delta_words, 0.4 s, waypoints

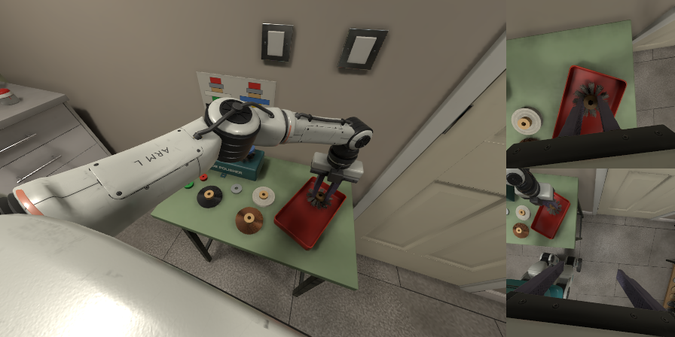R 383 173 34, 0 100 0, 93 0 -38, 128. L 237 498 331, 0 100 0, 95 0 -32, 32. Base. Head 22 48. Camera 547, 0 74 67, 100 0 0

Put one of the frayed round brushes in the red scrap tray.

R right 0 L down 15 tipaway 0 close 32 B500500500
